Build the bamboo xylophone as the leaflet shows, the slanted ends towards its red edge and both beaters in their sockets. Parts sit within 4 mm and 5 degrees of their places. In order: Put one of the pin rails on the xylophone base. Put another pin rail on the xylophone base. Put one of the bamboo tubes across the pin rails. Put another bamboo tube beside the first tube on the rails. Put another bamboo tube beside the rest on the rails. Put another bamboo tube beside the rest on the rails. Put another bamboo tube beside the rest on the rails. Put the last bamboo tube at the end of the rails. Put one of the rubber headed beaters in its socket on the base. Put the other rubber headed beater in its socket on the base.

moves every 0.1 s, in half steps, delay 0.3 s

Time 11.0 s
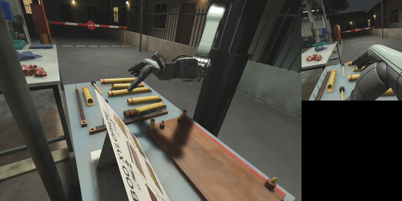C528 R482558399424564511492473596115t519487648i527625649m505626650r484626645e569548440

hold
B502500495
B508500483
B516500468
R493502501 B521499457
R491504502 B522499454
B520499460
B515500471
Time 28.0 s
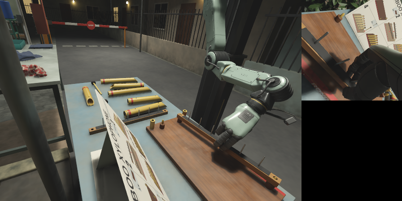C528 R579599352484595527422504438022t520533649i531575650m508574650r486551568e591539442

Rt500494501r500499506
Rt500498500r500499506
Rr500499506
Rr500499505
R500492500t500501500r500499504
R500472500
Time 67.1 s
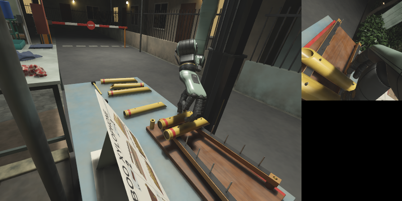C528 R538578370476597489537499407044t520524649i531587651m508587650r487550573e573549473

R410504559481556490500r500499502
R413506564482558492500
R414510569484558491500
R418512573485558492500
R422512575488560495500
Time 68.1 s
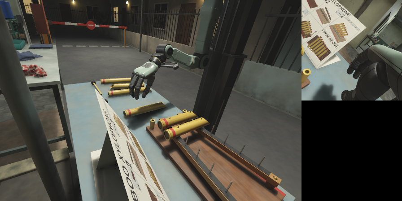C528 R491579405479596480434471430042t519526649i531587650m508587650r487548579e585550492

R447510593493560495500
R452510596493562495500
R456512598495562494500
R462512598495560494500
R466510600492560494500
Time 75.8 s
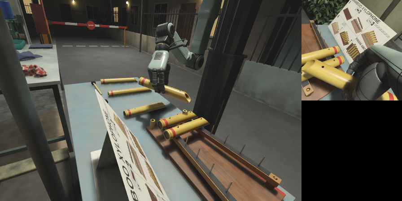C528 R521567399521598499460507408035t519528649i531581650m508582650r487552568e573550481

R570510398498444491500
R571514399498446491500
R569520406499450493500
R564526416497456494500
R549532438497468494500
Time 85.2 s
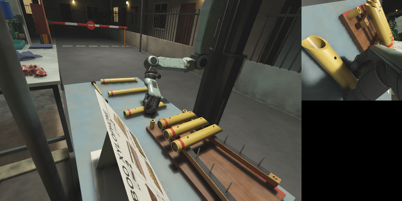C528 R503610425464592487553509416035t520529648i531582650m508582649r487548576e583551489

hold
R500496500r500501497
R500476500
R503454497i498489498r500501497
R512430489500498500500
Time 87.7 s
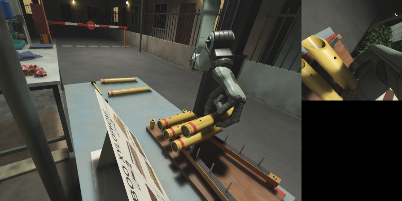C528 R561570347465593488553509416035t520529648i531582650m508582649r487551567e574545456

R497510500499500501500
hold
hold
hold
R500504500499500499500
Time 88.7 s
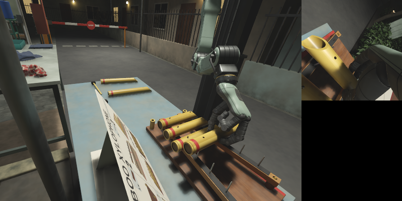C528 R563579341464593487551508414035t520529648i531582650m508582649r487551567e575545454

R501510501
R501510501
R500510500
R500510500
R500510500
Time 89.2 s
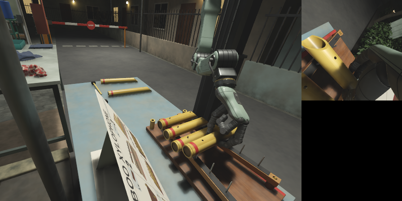C528 R563582341464593487551508414035t520529648i531582650m508582649r487551567e576545454

R499510501
R499510501
R500510500
R500510500
R500510500
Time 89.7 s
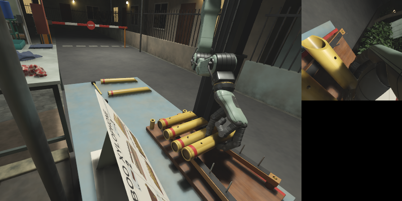C528 R563585341464593487551508414035t520529648i531582650m508582649r487551567e576545455

R501510501
R501510501
R500510500
R500510500
R500510500
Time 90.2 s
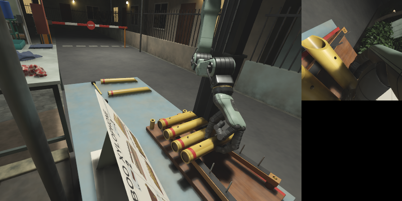C528 R563588341464593487551508414035t520529648i531582650m508582649r487551567e576545456

R500510500
R500510500t501520495i499489497m499491497
R501510501
hold
hold
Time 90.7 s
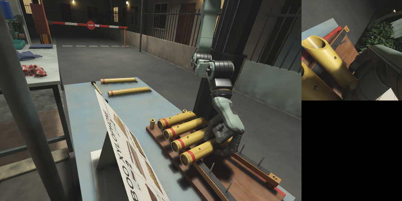C528 R563591341464593487551508414035t520529648i531582650m508582649r487551567e576545456

R500500500500498500500
hold
hold
Rt501515497i499492498m500494498
Rt500505499i500497499m500498499
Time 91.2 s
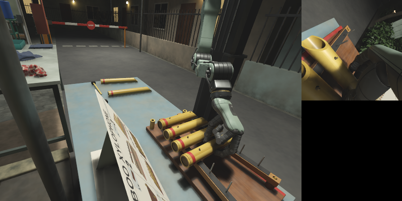C528 R563592341464592487552508415034t519529648i531582650m508582649r487551567e576545456

Rt500499500i500501500m500501500
hold
Ri500501500m500501500
Rt500499500i500501500m500501500
Ri500502500m500502500
Rt500499500
R499498501t500499500
R499478501
R497454503
R482438510499500499500i500501500r500499504
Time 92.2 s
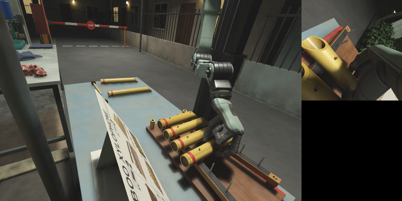C528 R563592341464592487552508415041t519526648i531585650m508585650r487551567e576545456

R463438522499500496500t500501500m500501500r500498506
R434452543500498492500r500499507
R407470561499496490500r500499507
R395486572498498489500i499500500r500499506
R397496576496498490500r500499504
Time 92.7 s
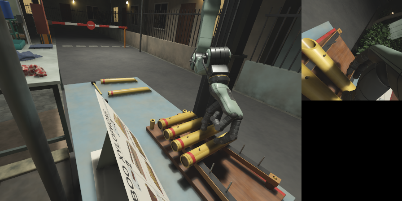C528 R557579344467593485552506415042t519525648i531586650m508586650r487550572e574545456

R401502581498500491500
R403506581498500491500r500500501
R406510584497500494500
R407510585496502496500
R410508588497504497500
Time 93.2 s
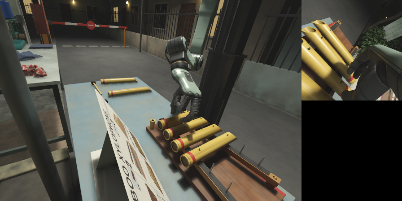C528 R531576365476595482554497416042t519526648i530587650m508587650r487549579e568547466

R414510593
R417510596501504501500
R419510596501506501500
R422510596504506502500
R425510599504506502500
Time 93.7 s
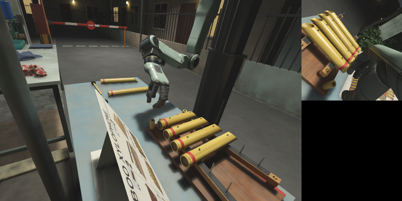C528 R506578389479595478553492416041t519526648i530587650m508587650r487549579e563548474

R426510601505508503500
R429510604507508505500
R433510605510508505500
R436508605510508505500
R440508607510508505500
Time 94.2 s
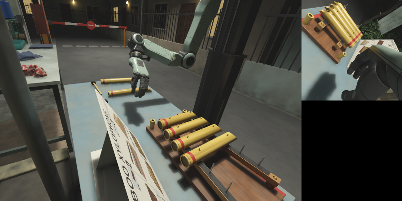C528 R486581416477595481548494413041t519526648i530587650m508587650r487549579e558548479

R441510609511508503500
R444510612511508503500
R447508612511508503500
R451508613511508503500
R455510615510508502500
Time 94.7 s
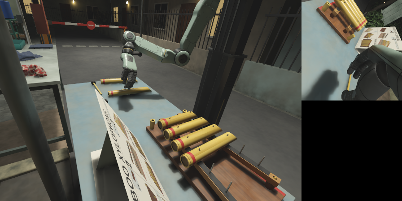C528 R469583445472595489543502410041t519526648i530587650m508587650r487549579e551546484

R457510617510506502500
R459508617510504502500
R464510618510504502500
R466510618510504502500
R471512620508504503500
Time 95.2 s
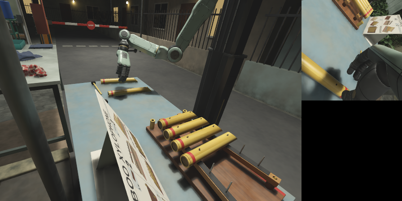C528 R456585477469595498537510408041t519526648i530587650m508587650r487549579e542543492

R475516619507502502500
R479524618507500502500
R482532609505500503500
R490540582
R494540551504500502500
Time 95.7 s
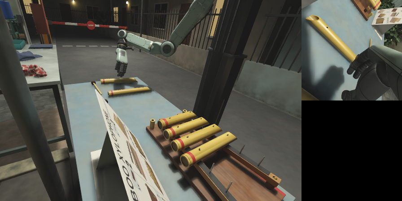C528 R448589510468595505535516408041t519526648i530587650m508587650r487549579e532537504

R499526523
R500508506
hold
hold
R500522497t500498500i500502500m500502500
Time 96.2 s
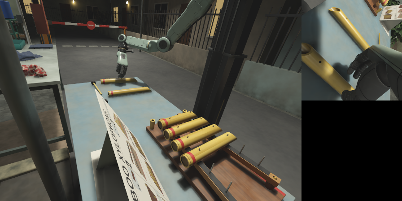C528 R446597526467594506535519408041t519526648i530587650m508587650r487549579e527532512

R500542497
R500546500
R500540500
R500532500
R501524499
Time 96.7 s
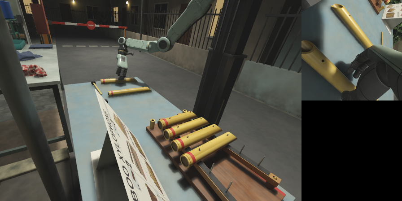C528 R446603525467594507535519408045t519525648i530588650m508588650r487549579e527532512

R500512500
hold
hold
Rt500502500i500498500m500499500
Rt500505500i500495500m500495500
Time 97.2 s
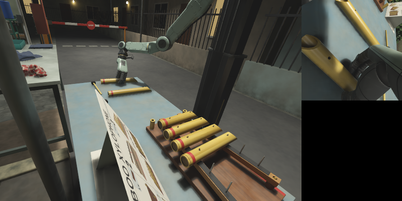C528 R445610525466594507535519408045t519524648i530588650m508588650r487549579e526531513

hold
Rt500499500i500495500m500495500
Ri501500500m500499500
Rt501508499i500497499m500498499r500500499
Rt502518497i499494499m500495498r500500496
Rt502522495i499490497m500491497
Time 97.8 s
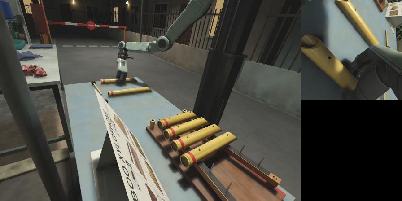C528 R445610525466594507535519408039t519525649i530584650m508583650r487549579e526531513

Rt502519495r500500496
Rt501519495i499488497m500490497r500500497
Rr500500497
Rt501519496r500501497
hold
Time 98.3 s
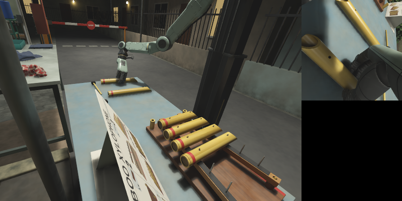C528 R445610526466594507535519408035t519529648i531584650m508583649r487549575e526531513

R501496499r500501497
R501476499
R503458492499500501500r500501497
R514456461496500501500
R530464425
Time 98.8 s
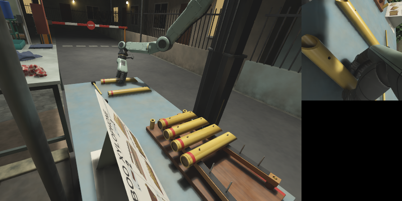C528 R446609525466594507535519408035t519528649i531583650m508582649r487550570e526531513

R541472405496498498500
R546478392495498497500
R547482388495498497500
R549482389493496495500
R547482391493496495500
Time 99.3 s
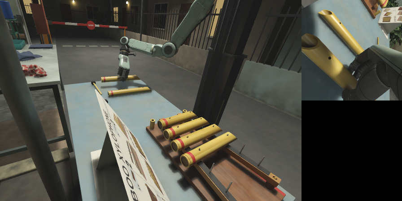C528 R452599508466594504535516408035t519528649i531583650m508582649r487551568e536539505

R550482391493496495500
R553482391493496495500
R551480392493496495500
R553480394490496495500
R554482393490496495500
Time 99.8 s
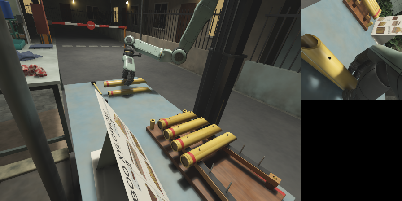C528 R466593478470595499538511408035t519528649i531583650m508582649r487551568e550546493

R556482394490496495500
R557480396490496495500
R558480397489496497500
R558480397488494495500
R558482397489494494500
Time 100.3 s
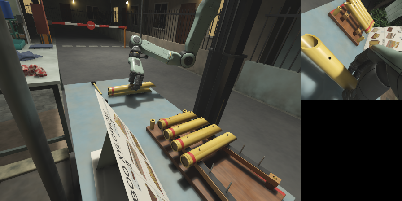C528 R482588448474596492542504409035t519528649i531583650m508582649r487551568e562549487

R560482399490494495500
R564480397490496495500
R564480397490496495500
R565480399493494495500t502521495i499490498r500501499
R565480399495494497500
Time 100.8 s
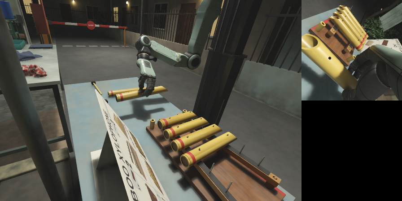C528 R498583420478596484546495411035t519528649i531582650m508582649r487551568e569550484

R565478399496496496500
R567478400
R569478401500496500500
R572478401503496500500
R574478402506498500500
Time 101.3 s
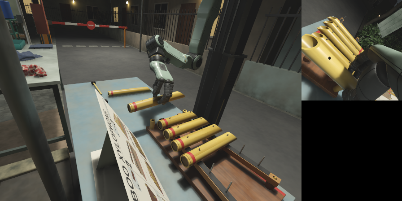C528 R517577392483596480549491413035t519528649i531583650m508582649r487552567e570550480

R574480402508498503500
R576480402508498506500
R579478402509498508500
R581478404512498511500
R582478403513500512500
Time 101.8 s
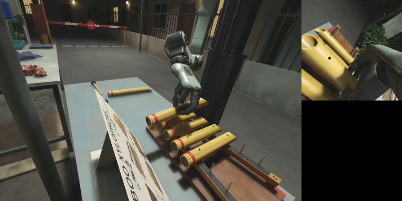C528 R537572365481597487551498414035t519528649i531583650m508582649r487552567e568548468

R583478404513500512500
R583484410511500512500
R577512421506500510500
R565538434504500507500
R539552460501500504500
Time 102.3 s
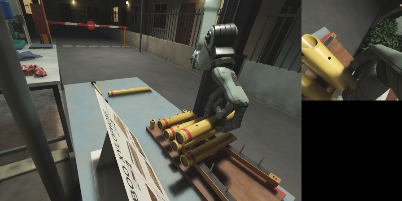C528 R559566340470595500551515415035t519528649i531583650m508582649r487552567e571540444

R515550484
R500532497
hold
R499500501
hold
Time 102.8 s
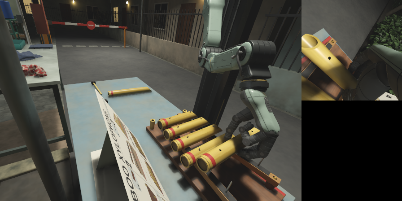C528 R571577328465594504549521416035t519528649i531583650m508582649r487552567e577534432

R500502500499500501500
R500504500498500504500
R501508501498500504500
R501510501500500503500
R501510501
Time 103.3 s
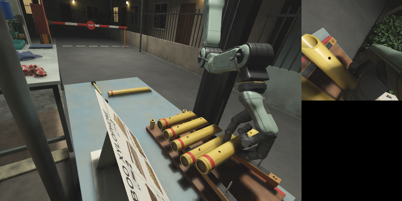C528 R571578328465594502549520415035t519528649i531583650m508582649r487552567e577535433

R500510500
R500510500
R500510500
R500510500
R500510500
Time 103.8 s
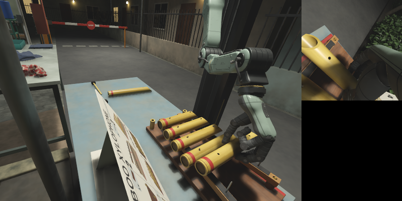C528 R571581328463593502549521415035t519528649i531583650m508582649r487552567e577535434

R500508500
R500508500
R500510500t503521495
R500510500
R501510501
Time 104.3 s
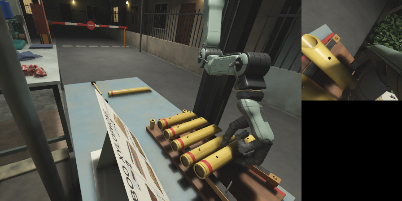C528 R571584328463593502549521415035t519528649i531583650m508582649r487552567e577535434

R501510501
R500510500
R500510500
R499510501
R499510501
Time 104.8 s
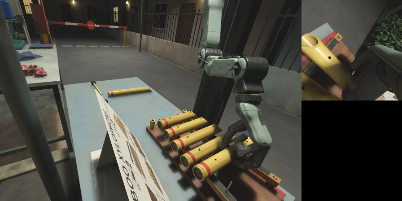C528 R571587328463593502549521415035t520528649i531583650m508582649r487552567e578536435

R500510500
R500510500
R500508500
R501510501
R501510501
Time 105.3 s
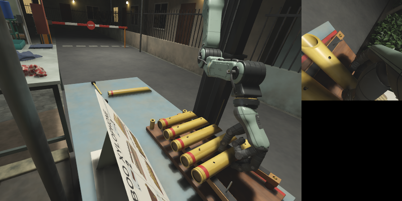C528 R571590328463593502549521415035t520528649i531583650m508582649r487552567e577536435

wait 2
R500502500t501516496i499493498m499494498
Rt500505499i500497499m500498499
Rt500499500i500501500m500501500
hold
Ri500501500m500501500
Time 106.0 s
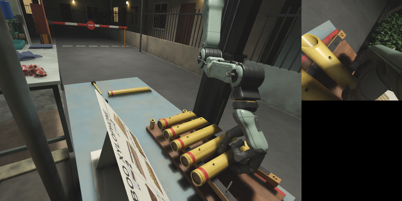C528 R571592328463593502549521415037t519527649i531583650m508583649r487552567e578536435

Rt501500500i500501500m500501500
R499496501t500499500i500502500m500502500
R500476500t500498500m500502500
R496454501
R478440512499500499500t500499500r500499501
R455438524497500494500t500501500r500498506
R423452542492498488500r500497509
R398472557488496484500r500498509
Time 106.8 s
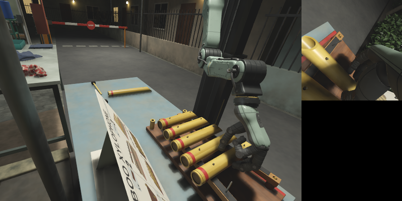C528 R570587328463593502549521415042t520525649i531586650m508586649r487552567e577536435

R387488569485496484500i499500500r500499506
R388496573485498486500r500500504
R394504579487498488500m500500501
R398508581486498491500
R402510585488498492500
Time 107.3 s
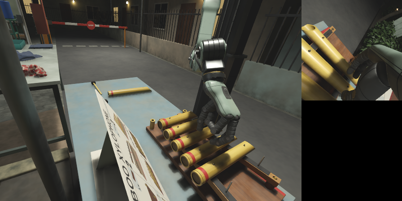C528 R549576340474596492553507415042t520525649i531586650m508586649r487548577e568541447

R404510588490500495500
R410510591492500500500
R414512596496500501500
R418512597499502501500
R423512600500504503500
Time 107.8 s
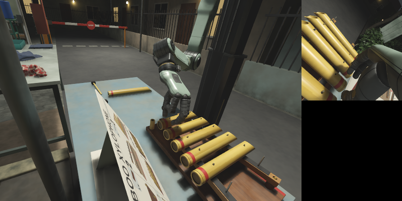C528 R522577362483596478554491417042t520525649i531586650m508586650r487549580e561546463

R428512602504504504500
R432512604507504505500
R436512608510504505500
R441512611511504506500
R445512613512504505500
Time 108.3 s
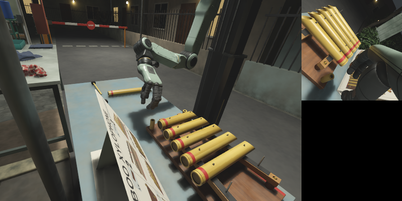C528 R500580389481595475553489416042t520525649i531586650m508586650r487549580e559547473

R450512615512506505500
R457512617512506505500
R462512620511506503500
R466512621510506505500
R472514622510504505500
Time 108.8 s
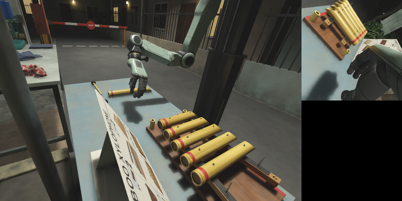C528 R484583420475595483550497414042t520525649i531586650m508586650r487549580e557548480

R479518623507504505500
R484520624504506507500
R490528621504506510500
R496536613504504510500
R500544584501502507500
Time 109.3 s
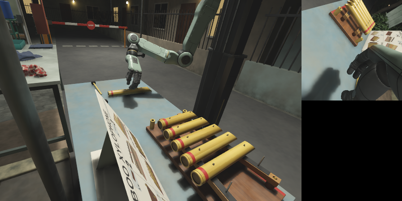C528 R475586453471595489547504412042t520525649i531586650m508586650r487549580e557548487

R501546550501502504500
R502530523
R501510507
R500500500503500500500
R500500500
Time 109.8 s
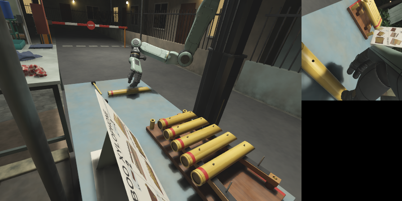C528 R474596479463592489544507410042t520525649i531586650m508586650r487549580e561549492

R500504500t500499500i500502500m500502500
R500522500t500498500
R500540500i500502500
R500544500
R500540500
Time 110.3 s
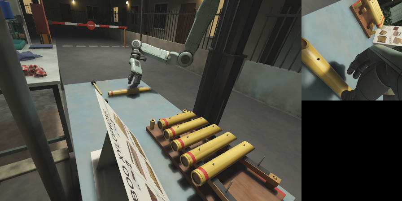C528 R474598480463592491543509410042t520525649i531587650m508587650r487549580e561549492

R500532500
R500524500
R500512500
hold
hold
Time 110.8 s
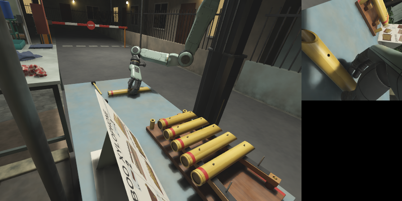C528 R474608480463592491543509410046t520524649i531588650m508588650r487549580e561549492

Rt500502500i500499500m500497500
Rt500506500i500495500m500494500
hold
Rt500501500i500495500m500494500
Rt500499500i500495500m500499499
Rt500505499i500499500m500497499
